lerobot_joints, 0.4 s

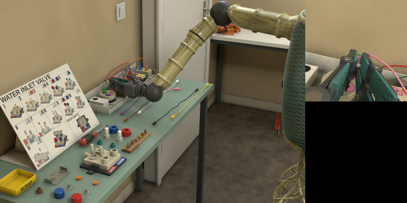R joints 95 21 41 84 -7 71 138, 1018 -158 98, 99 -12 0, -12 -99 1, 10. Torso joints 687. Base. Camera -23 1583 906, 39 -82 -41, -90 -43 0
{"j1.pos": 95.5, "j2.pos": 21.5, "j3.pos": 41.4, "j4.pos": 84.3, "j5.pos": -7.3, "j6.pos": 70.7, "j7.pos": 138.4, "grip.pos": 9, "t1.pos": 687.4, "forward.pos": 0.0, "left.pos": 0.0, "turn_left.pos": 0.0}

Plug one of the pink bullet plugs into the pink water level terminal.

{"j1.pos": 95.5, "j2.pos": 21.5, "j3.pos": 41.4, "j4.pos": 84.3, "j5.pos": -7.3, "j6.pos": 70.7, "j7.pos": 138.4, "grip.pos": 0, "t1.pos": 687.4, "forward.pos": 0.0, "left.pos": 0.0, "turn_left.pos": 0.0}
